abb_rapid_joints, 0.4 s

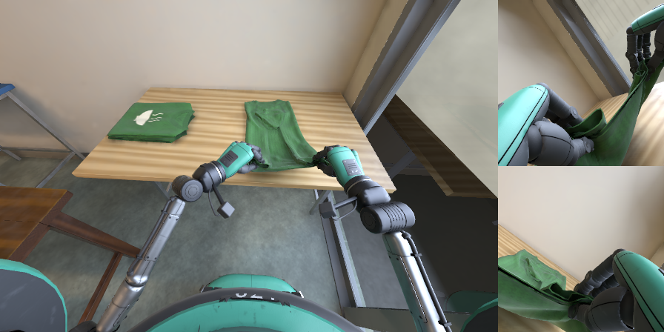R joints -20 17 1 138 16 -31 3, 454 -184 951, 66 17 -74, 73 13 68, 0, tips 15 39 126, 21 54 126, 2 50 126, -12 47 121, -27 48 109. L joints -4 13 -18 126 46 -37 -30, 444 -8 945, 47 -52 -71, -53 48 -70, 0, tips 15 -39 125, 22 -52 126, 4 -51 126, -13 -47 121, -28 -49 110. Torso joints 278. Base. Head 3 46. Camera 119 4 1327, 63 4 -78, 5 -100 0
T_ROB_R: MoveAbsJ [-20.3,17.0,0.8,137.9,16.1,-31.2,3.0], vmax, fine, tool0;
T_ROB_R: g_MoveTo 0.0;
T_ROB_R: Set_thumb [14.8,39.0,125.5];
T_ROB_R: Set_index [21.1,53.6,126.3];
T_ROB_R: Set_middle [1.7,50.3,126.4];
T_ROB_R: Set_ring [-12.4,46.7,121.5];
T_ROB_R: Set_little [-27.2,48.5,109.2];
T_ROB_L: MoveAbsJ [-3.9,13.0,-18.3,125.7,45.8,-37.2,-30.3], vmax, fine, tool0;
T_ROB_L: g_MoveTo 0.0;
T_ROB_L: Set_thumb [14.9,-39.5,124.7];
T_ROB_L: Set_index [21.7,-52.0,126.2];
T_ROB_L: Set_middle [4.1,-50.9,126.2];
T_ROB_L: Set_ring [-12.6,-47.2,121.2];
T_ROB_L: Set_little [-27.9,-49.0,109.5];
Set_torso [278.0];
Set_base [0.0,0.0,0.0];
Set_head [2.9,45.7];

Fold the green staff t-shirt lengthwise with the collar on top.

T_ROB_R: MoveAbsJ [-14.8,17.5,1.4,140.9,16.7,-44.2,5.3], vmax, fine, tool0;
T_ROB_R: Set_thumb [18.2,72.5,110.1];
T_ROB_R: Set_index [19.5,35.6,118.8];
T_ROB_R: Set_middle [4.5,39.9,120.9];
T_ROB_R: Set_ring [-12.3,46.4,121.2];
T_ROB_R: Set_little [-27.5,49.2,109.2];
T_ROB_L: MoveAbsJ [0.6,10.0,-19.1,129.6,32.6,-49.7,-17.0], vmax, fine, tool0;
T_ROB_L: Set_thumb [21.0,-82.5,98.4];
T_ROB_L: Set_index [18.2,-25.5,112.2];
T_ROB_L: Set_middle [4.8,-36.7,118.0];
T_ROB_L: Set_little [-27.7,-49.8,109.5];
